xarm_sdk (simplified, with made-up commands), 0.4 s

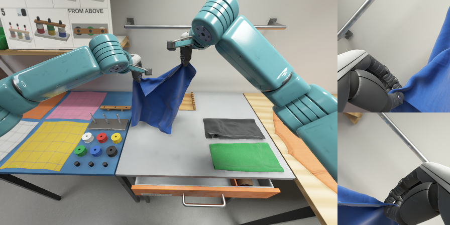R 647 -58 1084, 29 2 -96, 95 11 30, 0, tips 15 42 122, 20 55 124, 4 55 124. L 647 122 1016, 30 0 -96, -96 1 -30, 0, tips 16 -42 122, 20 -57 124, 4 -55 124. Base. Head 0 45. Camera 179 0 1292, 71 0 -71, 0 -100 0
right.set_servo_cartesian([647.2, -58.5, 1083.7, 162.8, 0.5, 96.4])
right.set_gripper_position(0)
right.move_thumb(14.9, 42.2, 122.1)
right.move_index(20.3, 55.0, 124.1)
right.move_middle(3.8, 54.9, 123.8)
left.set_servo_cartesian([647.0, 121.8, 1016.2, -162.8, 0.2, -90.8])
left.set_gripper_position(0)
left.move_thumb(16.1, -42.4, 122.0)
left.move_index(20.2, -56.5, 124.4)
left.move_middle(3.8, -54.9, 124.0)
base.move(0.0, 0.0, 0.0)
head.move(0.1, 45.0)

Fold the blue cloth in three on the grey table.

right.set_servo_cartesian([658.7, -56.1, 1115.0, 159.7, 0.2, 92.1])
right.move_thumb(16.9, 51.1, 118.6)
right.move_index(20.0, 47.1, 121.2)
right.move_middle(3.9, 54.0, 123.4)
left.set_servo_cartesian([660.4, 129.2, 1044.1, -159.8, 0.2, -90.2])
left.set_gripper_position(5)
left.move_thumb(17.0, -50.9, 118.8)
left.move_index(19.9, -48.3, 121.3)
left.move_middle(3.9, -53.1, 123.2)
base.move(-0.3, -0.2, 0.0)
head.move(0.1, 44.9)
